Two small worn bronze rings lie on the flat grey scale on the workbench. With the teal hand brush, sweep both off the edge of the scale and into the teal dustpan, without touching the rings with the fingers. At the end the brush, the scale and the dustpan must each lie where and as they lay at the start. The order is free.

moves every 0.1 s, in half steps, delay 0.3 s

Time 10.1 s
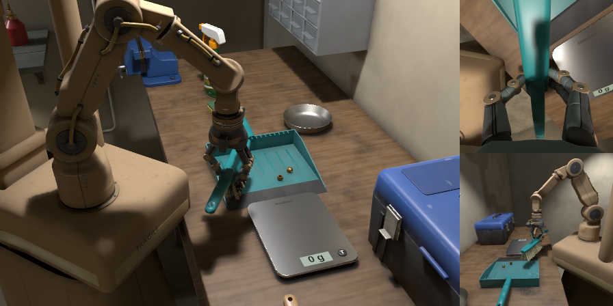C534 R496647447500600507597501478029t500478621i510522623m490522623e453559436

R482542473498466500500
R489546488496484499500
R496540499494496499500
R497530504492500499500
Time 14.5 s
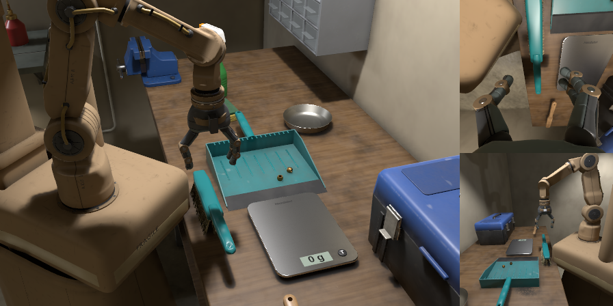C534 R488631437500600500596500526069t500458622i510541623m490541623e439554433

hold
hold
hold
hold
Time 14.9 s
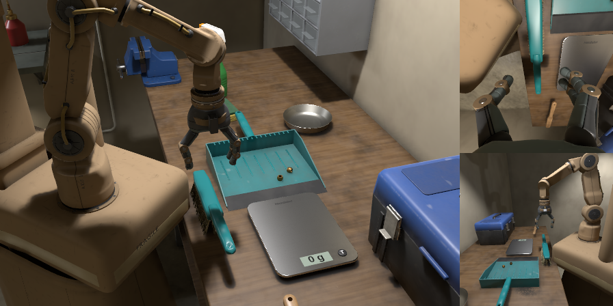C534 R488631437500600500596500526069t500458622i510541623m490541623e439554433

done
